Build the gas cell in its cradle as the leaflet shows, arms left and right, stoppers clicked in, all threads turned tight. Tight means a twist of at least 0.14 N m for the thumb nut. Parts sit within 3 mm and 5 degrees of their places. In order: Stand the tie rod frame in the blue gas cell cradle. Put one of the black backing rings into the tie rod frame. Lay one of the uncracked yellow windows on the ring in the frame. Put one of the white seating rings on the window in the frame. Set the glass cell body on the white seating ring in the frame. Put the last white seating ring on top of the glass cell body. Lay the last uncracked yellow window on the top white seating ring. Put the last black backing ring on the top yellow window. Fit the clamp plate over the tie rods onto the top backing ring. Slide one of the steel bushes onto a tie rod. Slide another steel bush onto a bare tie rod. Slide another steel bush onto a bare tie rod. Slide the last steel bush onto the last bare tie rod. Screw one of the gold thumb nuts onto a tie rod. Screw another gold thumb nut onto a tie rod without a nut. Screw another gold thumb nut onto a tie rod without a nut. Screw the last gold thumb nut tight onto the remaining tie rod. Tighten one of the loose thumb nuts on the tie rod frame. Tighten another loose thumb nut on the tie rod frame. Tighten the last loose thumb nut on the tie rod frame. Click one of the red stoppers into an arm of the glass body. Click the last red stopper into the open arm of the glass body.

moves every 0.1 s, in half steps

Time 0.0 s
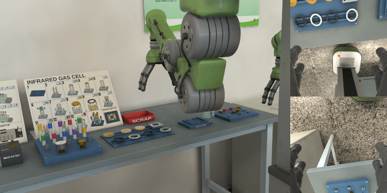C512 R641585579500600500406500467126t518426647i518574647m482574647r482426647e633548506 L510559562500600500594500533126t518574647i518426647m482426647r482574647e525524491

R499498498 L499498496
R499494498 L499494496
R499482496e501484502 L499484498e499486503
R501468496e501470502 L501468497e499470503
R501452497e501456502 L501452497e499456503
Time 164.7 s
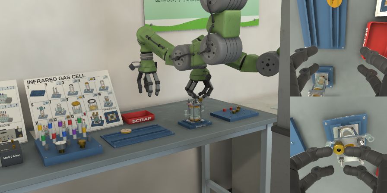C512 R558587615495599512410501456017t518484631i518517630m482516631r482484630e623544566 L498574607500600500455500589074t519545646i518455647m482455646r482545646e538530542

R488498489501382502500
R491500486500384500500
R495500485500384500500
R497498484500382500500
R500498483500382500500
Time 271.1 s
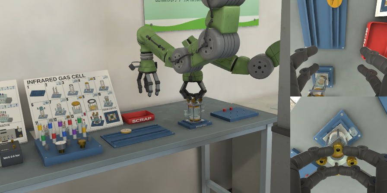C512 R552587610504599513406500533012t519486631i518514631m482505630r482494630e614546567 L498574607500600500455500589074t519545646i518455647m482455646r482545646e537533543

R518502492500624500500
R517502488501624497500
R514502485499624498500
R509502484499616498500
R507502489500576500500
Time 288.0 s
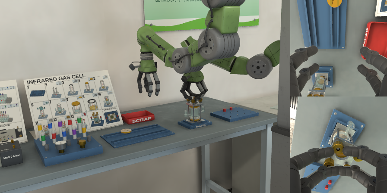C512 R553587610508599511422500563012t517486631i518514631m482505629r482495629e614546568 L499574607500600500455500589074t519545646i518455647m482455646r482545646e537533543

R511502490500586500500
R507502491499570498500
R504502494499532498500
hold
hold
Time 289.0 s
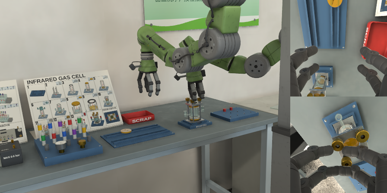C512 R555587606513599501494500600013t520485632i518513631m482505629r482495629e612545570 L499574607500600500455499589074t519545646i518455647m482455646r482545646e537533543

Rt499521485i499472479
R498502501t499517489i499477485m500481486r500519486
Rt500506497i500491496m500493496r500507496
R501502502499492498500t500499500i500499500m500500501r500500501
R500502506499456498500t500498500i500501500m500501500r500499500
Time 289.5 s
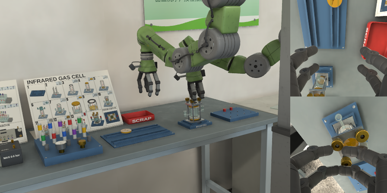C512 R555587607513599501490500600013t520484632i518513631m482506630r482494630e612545570 L499574607500600500455500589074t519545646i518455647m482455646r482545646e537533543

R498502511500416500500t500498500i500503500m500502500r500499500
R494498513500392500500t500497500i500503500m500502499r500498499
R493498511502388499500t500496500i500503500m500502499r500498499
R493498509502388499500t500498500m500503500r500497500
R491498505500390500500t499501500i500501500m500507501r500492501
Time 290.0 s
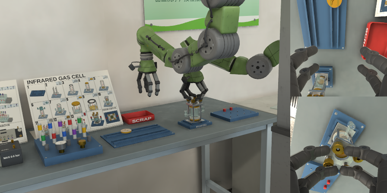C512 R552587610507599512413500550021t520480632i518517631m482510629r482491630e614546568 L498574607500600500455500589074t519545646i518455647m482455646r482545646e537533543

R489498504500390500500t499504499m500507501
R488500502500390500500
R485498501501390502500
R486498496501390502500
R489498493500390500500
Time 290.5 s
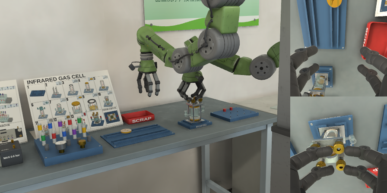C512 R548587611494599512411500455017t519484631i518517631m482516630r482484631e617547567 L498574607500600500455500589074t519545646i518455647m482455646r482545646e537533543

R492498490500396500500
R495500493500432500500
hold
hold
Re504492499
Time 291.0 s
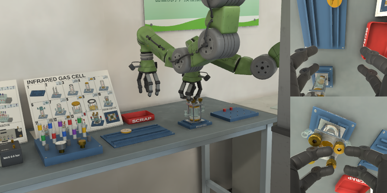C512 R547587610490599509435500424017t519484631i518517631m482516630r482484631e618547567 L498574607500600500455500589074t519545646i518455647m482455646r482545646e537533543

hold
R503498497
hold
Rt500504500i500497500m500498500r500503500
Rt500506500i500495500m500495500r500505500
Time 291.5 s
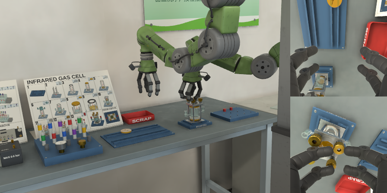C512 R547587609490599509435500424014t519486631i518516631m482515630r482485631e618546567 L498574607500600500455500589074t519545646i518455647m482455646r482545646e537533543

R500500500500502500500t500506500i500495500r500505500
R500500500500504500500t500500499i500500499m500495500r500505500
R502502499500506500500m500495500r500505500
R503502501500510500500m500495500r500505500
R503500501501514502500m500495500r500505500
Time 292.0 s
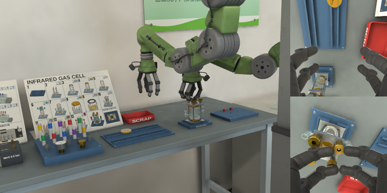C512 R547587610490599509431500428013t519486630i518516630m482508630r482493631e618546567 L498574607500600500455500589074t519545646i518455647m482455646r482545646e537533543

R503498501501514502500m500499500r500501500
R504498499500512500500t500507496i500489494m500491493r500510493
R504498499500510500500t500514491i500479487m500481485r500519484
R504500499500510500500t500519487i500473480m500476479r500525478
R504500499500510500500m500477482r500523481
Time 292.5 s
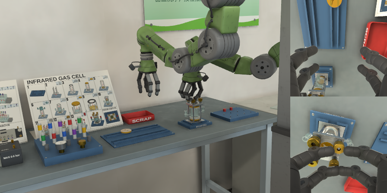C512 R547587610491599511424500435013t519487630i518516630m482506628r482495629e618546567 L498574607500600500455500589074t519545646i518455647m482455646r482545646e537533543

R504500499500512500500t499520487i500472480m500476482r500524481
R504500499500512500500
R504500499500512500500
R502500499500510500500
R502500499500510500500
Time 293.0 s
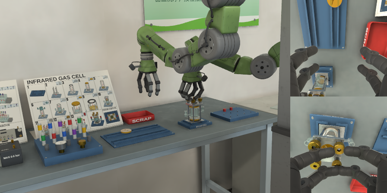C512 R548587610492599511418500443013t517487631i518516631m482505629r482495629e617546567 L499574607500600500455500589074t519545646i518455647m482455646r482545646e537533543

R503500501501510502500
R503500501501510502500
hold
R500500500500504500500
hold
